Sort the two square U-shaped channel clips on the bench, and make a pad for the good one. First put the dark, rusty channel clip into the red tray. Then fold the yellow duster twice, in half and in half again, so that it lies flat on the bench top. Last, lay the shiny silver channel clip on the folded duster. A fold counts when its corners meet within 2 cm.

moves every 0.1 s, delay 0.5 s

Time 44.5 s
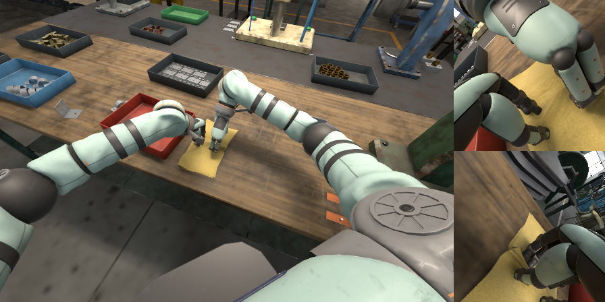C554 R496624345488599504465499406011t512530605i517557605m504550606e564587324 L482624352507600498466501406021t513484605i518457606m504443605e420574277

Rt501505498i500497499m500496499 Li499503499
Rt501507497i500495499 Lt500491499i499504499m500502500
hold
Rm500496499
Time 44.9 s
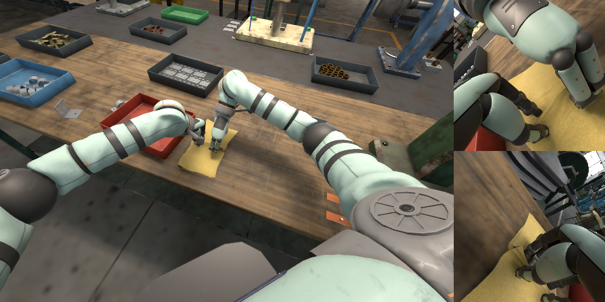C554 R496624345488599504465499406008t512534605i517557605m504551606e564587324 L482624352507600498466500406016t513481605i518459605m504445605e420574277

Lt500492498
hold
Lm500501500
hold
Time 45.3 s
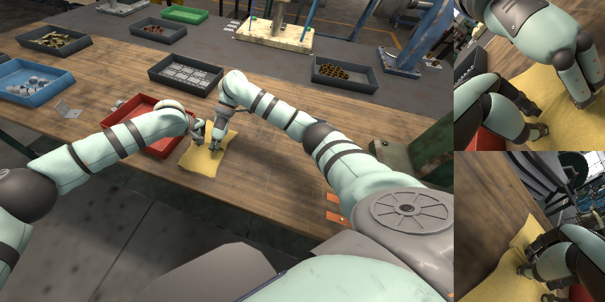C554 R496624345488599504465499406003t512537604i517554605m503551606e564587324 L482624352507600498466500406014t513479605i518459605m504447605e420574277

R501502500t502506498 L499503499t500492499i500505498m500501500
R501500500i500498500 L499501499
R500499500 L499500500
Li499506498m500501500
R501499499 L499499499
Lt500494499m500501500
Rt501506498 Lt500493498i499506497m500502500
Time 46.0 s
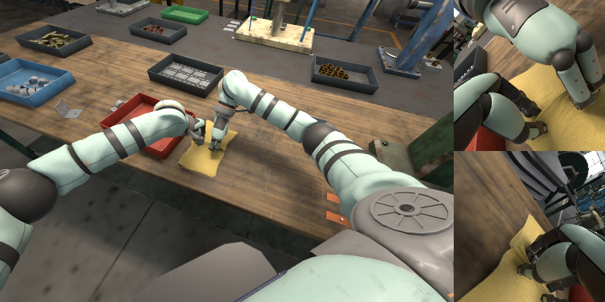C554 R497624345488599503465499406003t512537604i517553605m503551606e565587324 L482624351507600498466500406009t513476604i518459605m504448604e420574277

hold
hold
hold
hold
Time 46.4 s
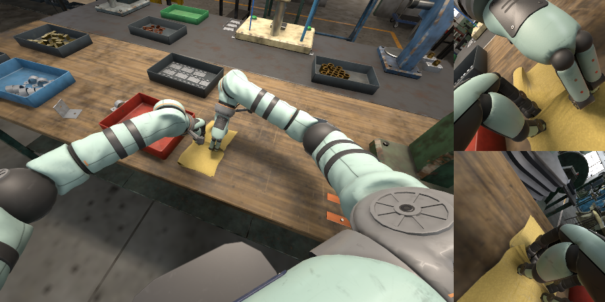C554 R497623345488599504465499406002t512537604i517553605m503551606e565587323 L482624351506600498466500406007t513474604i518460605m504449604e420574276

hold
R500495500 L499495500
R501489501 L500489501
R503480504502500499500 L501480504503500499500
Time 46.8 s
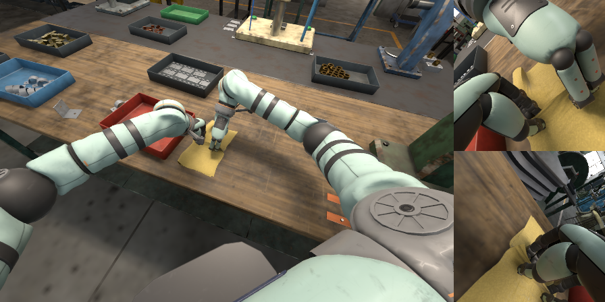C554 R497623345488599504465499406002t512537604i517553605m503551606e565587323 L482624351506600498466500406005t513473604i519460605m504451604e420574276

R504473508505500498500 L503473508505500498500
R505468512507499497500 L504467511507500497500
R506464514508500497500 L505464514508500497500
R506463514508500497500 L505463515509500497500
R506464514508500497500 L505463515509500497500
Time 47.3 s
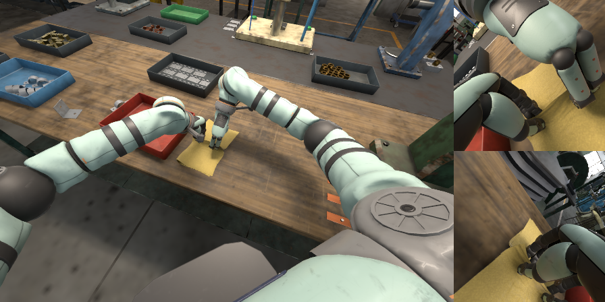C554 R497619346489599505465501406002t512537604i517553605m503551606e565584325 L482619352507600499466502406004t513472604i519460605m504451604e420572277

R505465514508500497500 L505464514508500497500
R505469512508500497500 L504469512508500497500
R503481507 L502481506
L500492501
